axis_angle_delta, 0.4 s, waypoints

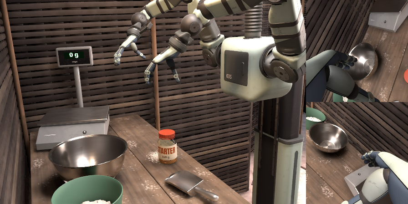R 454 -289 364, -12 30 -95, 99 14 -8, 81, tips 13 -26 94, 18 103 96, 3 103 97, -11 104 94. L 450 29 332, 0 0 -100, -90 43 0, 81, tips 13 10 103, 18 -89 104, 3 -89 105, -11 -90 102. Camera 846 921 525, -36 -90 -26, -92 38 -5

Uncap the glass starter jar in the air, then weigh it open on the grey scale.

right position: 1.0 6.4 -6.8; rotation: 0.88 0.28 0.37 23.9; thumb: 0.0 0.4 0.2; index: 0.0 -0.3 0.2; middle: 0.0 -0.2 0.1; ring: 0.0 0.0 0.0
left position: -0.1 -1.6 -1.0; rotation: 0.00 0.00 -1.00 30.4
